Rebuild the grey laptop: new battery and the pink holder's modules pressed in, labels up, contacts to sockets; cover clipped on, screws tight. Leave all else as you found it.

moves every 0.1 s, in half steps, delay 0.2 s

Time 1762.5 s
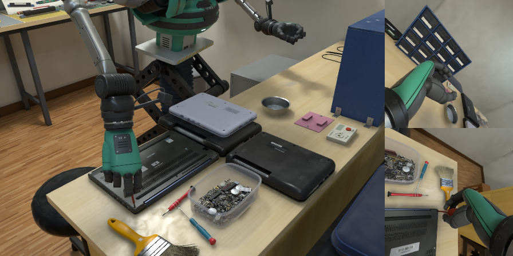C531 R462624394484597520527524407010t516533624i524558625m506556625r490544556l478542551e427526469 L590595575479500402402500521042t515482624i523425626m506425625r490460566l479461560e535562691

R500500500
R501502498
hold
hold
hold
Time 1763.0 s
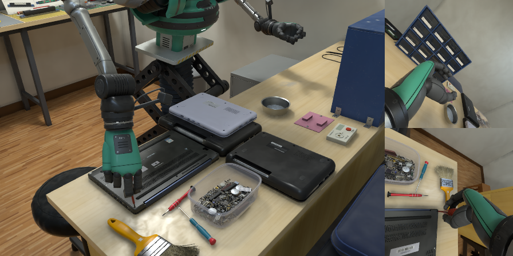C531 R462624394484597520527524407010t515533624i524558625m506556625r490544556l478542551e427526469 L590594575479500402402500521042t515482624i523425626m506425625r490460566l479461560e535562691

R499502502500504500500
R499502502500510500500
R499504502500514500500
R499504502500516500500
R499504502502516501500
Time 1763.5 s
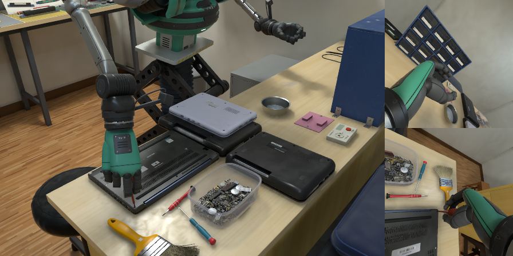C531 R462624394485597520523523406010t515533624i524558625m506556625r490544556l478542551e428526469 L590595575479500402402500521042t515482624i523425626m506425625r490460566l479461560e535562691

R497504500502518501500
R497506500500522500500
R497504500500524500500
R499504502502526501500
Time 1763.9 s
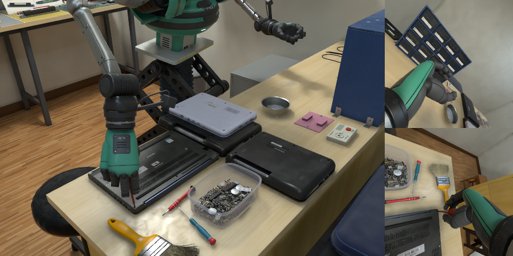C531 R462624394487597522511523403010t515533624i524558625m506556625r490544556l478542550e428525468 L590595575479500402402500521042t515482624i523425626m506425625r490460566l479461560e535562691

R497506500502528501500
R497506500500530500500
R497504500500532500500
R497504500502534501500
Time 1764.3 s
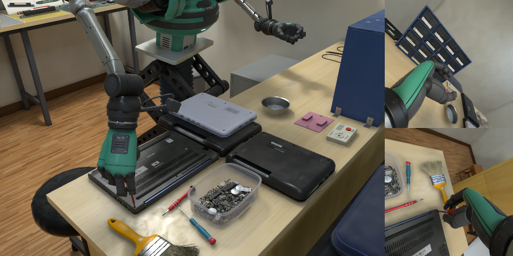C531 R462624394492597524492523403010t515533624i524558625m506556624r490544556l478542550e429525468 L590595575479500402402500521042t515482624i523425626m506425625r490460566l479461560e535562691

R497506500502536501500
R497506500500536500500
R499504502500536500500
R499504502502536501500
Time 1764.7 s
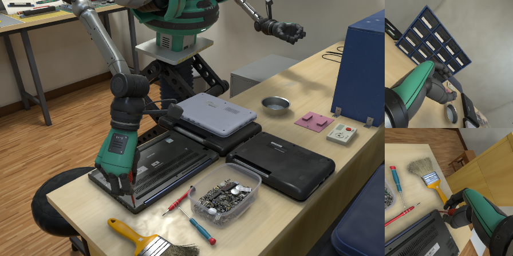C531 R462624394498597525468523408010t515532624i524558625m506556624r490544556l478542550e431527467 L590595575479500402402500521042t515482624i523425626m506425625r490460566l479461560e535562691

R497504500502534501500
R497506500501532498500
R499506502501530498500
R499504502500528500500
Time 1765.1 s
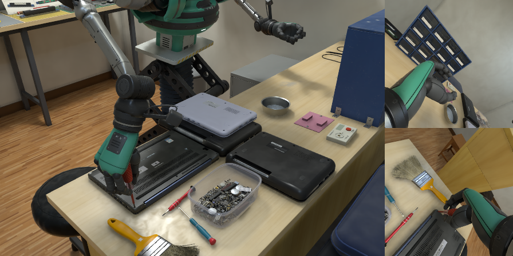C531 R462624394503597525449523417010t515532624i524558625m506556624r490544556l478542550e431529465 L590595575479500402402500521042t515482624i523425626m506425625r490460566l479461560e535562691

R499504502500526500500t502517494
R499504502502524501500
R500506500502522501500
R500506500500516500500
